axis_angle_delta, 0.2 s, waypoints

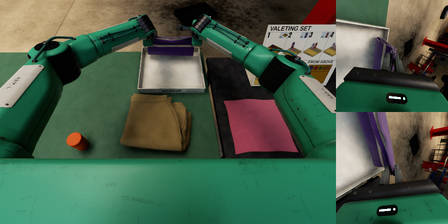R 899 -141 933, 69 1 -72, 72 0 69, 15. L 893 99 933, 68 1 -73, 73 3 68, 12. Base. Head 0 60. Camera 125 0 1478, 49 0 -87, 0 -100 0

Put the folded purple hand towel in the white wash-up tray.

right position: 0.4 0.0 -1.2; rotation: -0.11 0.96 -0.25 0.5; gripper: 1.0
left position: 0.3 0.0 -1.1; rotation: 0.08 0.67 -0.74 0.6; gripper: 1.0
base: 0.0 -0.1 0.0
